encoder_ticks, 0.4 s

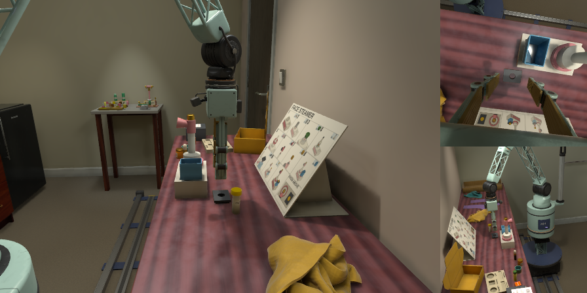R joints 53 27 118 1 36 36, 419 -505 112, 0 1 -100, 100 0 0, 86. Torso joints 21. Base. Camera -388 -441 423, 95 -8 -29, -8 -100 0
2647,2353,3391,2058,2454,2463,86,21,0,0,2048

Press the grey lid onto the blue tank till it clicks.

2651,2397,3413,2045,2382,2460,86,21,0,0,2048
